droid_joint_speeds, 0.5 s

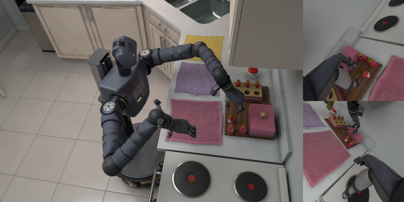R joints 95 60 -56 113 -85 90 -160, 469 -221 1082, 0 0 -100, 82 58 0, 96, tips 15 -12 123, 21 106 124, 4 106 125, -13 107 122, -28 104 102. L joints 104 21 -84 75 74 -78 46, 659 51 1030, -1 0 -100, -98 18 1, 35, tips 15 -22 124, 23 -71 125, 7 -72 125, -10 -40 66, -22 -39 59. Torso joints 572. Base. Camera 752 -866 2196, -35 54 -77, 90 42 -11

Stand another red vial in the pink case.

[0.00, 0.00, 0.00, 0.00, 0.00, 0.00, 0.00, 0.00, 0.000, 0.000, 0.000, 0.000, 0.000, 0.000, 0.000, 0.000, 0.000, 0.000, 0.000, 0.000, 0.000, 0.000, 0.000, -0.11, -0.02, -0.04, 0.05, -0.11, 0.07, 0.09, 0.64, 0.000, 0.000, 0.000, 0.000, 0.000, 0.000, 0.000, 0.000, 0.000, 0.000, 0.000, 0.000, 0.000, 0.000, 0.000, 0.000, 0.000, 0.000, 0.000]
